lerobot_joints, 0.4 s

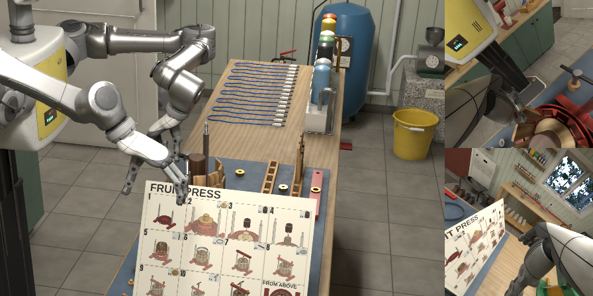R joints -5 134 -4 129 85 -28 57, 536 -426 362, 0 0 -100, 100 0 0, 104, tips 9 -10 133, 25 112 135, 7 113 135, -11 113 131. L joints 85 33 -70 114 115 -94 -89, 462 -1 223, 23 0 -97, 96 -15 22, 3, tips 16 -38 136, 22 -58 132, 2 -56 129, -11 -44 71. Torso joints 832. Base. Camera 898 -1660 1110, -15 88 -45, 98 18 2
{"right_j1.pos": -5.4, "right_j2.pos": 134.1, "right_j3.pos": -3.8, "right_j4.pos": 129.3, "right_j5.pos": 85.4, "right_j6.pos": -28.3, "right_j7.pos": 56.8, "right_grip.pos": 100, "right_thumb_x.pos": 8.8, "right_thumb_y.pos": -10.0, "right_thumb_z.pos": 133.1, "right_index_x.pos": 24.9, "right_index_y.pos": 112.2, "right_index_z.pos": 134.9, "right_middle_x.pos": 6.5, "right_middle_y.pos": 112.7, "right_middle_z.pos": 135.3, "right_ring_x.pos": -11.4, "right_ring_y.pos": 113.1, "right_ring_z.pos": 131.3, "left_j1.pos": 85.4, "left_j2.pos": 32.5, "left_j3.pos": -70.0, "left_j4.pos": 113.9, "left_j5.pos": 115.0, "left_j6.pos": -93.7, "left_j7.pos": -88.8, "left_grip.pos": 3, "left_thumb_x.pos": 16.3, "left_thumb_y.pos": -37.6, "left_thumb_z.pos": 135.7, "left_index_x.pos": 22.2, "left_index_y.pos": -58.3, "left_index_z.pos": 132.1, "left_middle_x.pos": 2.3, "left_middle_y.pos": -56.0, "left_middle_z.pos": 129.0, "left_ring_x.pos": -10.8, "left_ring_y.pos": -43.7, "left_ring_z.pos": 71.0, "t1.pos": 832.3, "forward.pos": 0.0, "left.pos": 0.0, "turn_left.pos": 0.0}

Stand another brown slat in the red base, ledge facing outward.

{"right_j1.pos": -5.4, "right_j2.pos": 134.1, "right_j3.pos": -3.8, "right_j4.pos": 129.3, "right_j5.pos": 85.4, "right_j6.pos": -28.3, "right_j7.pos": 56.8, "right_grip.pos": 100, "right_thumb_x.pos": 8.8, "right_thumb_y.pos": -9.9, "right_thumb_z.pos": 133.1, "right_index_x.pos": 24.9, "right_index_y.pos": 112.2, "right_index_z.pos": 134.9, "right_middle_x.pos": 6.5, "right_middle_y.pos": 112.7, "right_middle_z.pos": 135.4, "right_ring_x.pos": -11.4, "right_ring_y.pos": 113.0, "right_ring_z.pos": 131.4, "left_j1.pos": 84.5, "left_j2.pos": 32.3, "left_j3.pos": -70.8, "left_j4.pos": 114.0, "left_j5.pos": 113.7, "left_j6.pos": -93.2, "left_j7.pos": -88.9, "left_grip.pos": 0, "left_thumb_x.pos": 22.4, "left_thumb_y.pos": -68.2, "left_thumb_z.pos": 124.0, "left_index_x.pos": 21.5, "left_index_y.pos": -43.4, "left_index_z.pos": 124.5, "left_middle_x.pos": 5.0, "left_middle_y.pos": -45.1, "left_middle_z.pos": 122.2, "left_ring_x.pos": -10.8, "left_ring_y.pos": -43.6, "left_ring_z.pos": 70.5, "t1.pos": 832.3, "forward.pos": 0.1, "left.pos": -0.1, "turn_left.pos": 0.0}
